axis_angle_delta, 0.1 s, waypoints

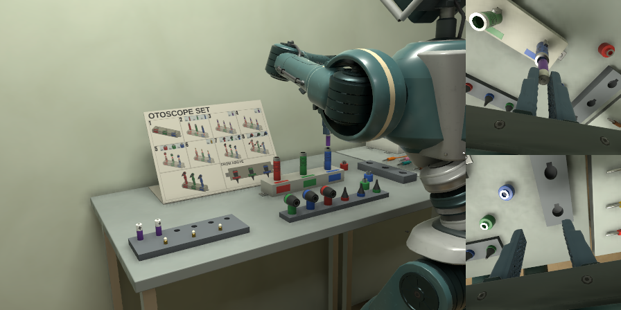R 389 -250 956, 0 0 -100, 1 -100 0, 46. L 500 -76 972, 0 -1 -100, 35 -94 1, 13. Base. Camera -587 796 1248, 87 -42 -24, -44 -89 -5

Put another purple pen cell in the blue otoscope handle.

right position: 0.0 0.0 0.0; rotation: -0.78 0.61 -0.17 0.4
left position: -0.1 0.3 -0.2; rotation: 0.81 -0.07 -0.58 0.4; gripper: 0.9
base: 0.0 0.0 0.0
